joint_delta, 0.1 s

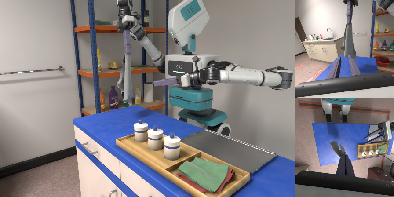R joints 139 11 -106 51 -42 103 56, 484 -53 376, 8 22 -97, 18 96 24, 2. L joints 72 86 -68 126 -28 28 -61, 445 148 227, 43 -88 -18, -90 -44 1, 30. Torso joints 219. Base. Camera 1114 934 404, -59 -77 -24, -79 61 -1

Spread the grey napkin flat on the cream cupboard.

R500500500499500501498498 B500500500
